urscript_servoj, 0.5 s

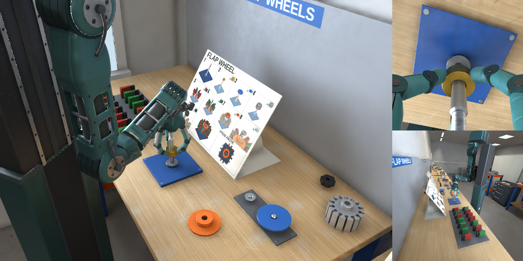R joints -79 -7 115 30 -80 132, 85 305 71, 0 1 -100, 63 -78 -1, 33, tips 0 -24 152, 22 13 151, -21 12 152. Torso joints 788. Base. Camera 529 -500 765, -33 76 -56, 91 41 0
servoj([-1.3725, -0.1263, 2.0093, 0.5286, -1.4037, 2.2996])
rq_move(198)
set_thumb([0.000, -0.024, 0.152])
set_index([0.022, 0.013, 0.151])
set_middle([-0.021, 0.012, 0.152])
set_torso([0.788])
set_base([0.000, 0.000, 0.0000])

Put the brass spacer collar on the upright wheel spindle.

servoj([-1.3720, -0.1397, 1.9062, 0.5432, -1.3003, 2.2356])
rq_move(223)
set_thumb([0.000, -0.003, 0.142])
set_index([-0.003, -0.001, 0.137])
set_middle([0.005, -0.003, 0.136])
set_base([0.000, 0.000, -0.0003])
